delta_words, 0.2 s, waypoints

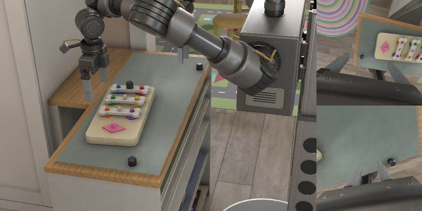R 68 931 1963, -1 100 0, 43 1 90, 42. L -218 765 1424, 0 100 0, 29 0 96, 110. Base. Camera 1024, -2 51 86, 100 4 0

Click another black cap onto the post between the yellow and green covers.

R right 47 down 17 away 39 tipaway 0 L right 0 B500500500
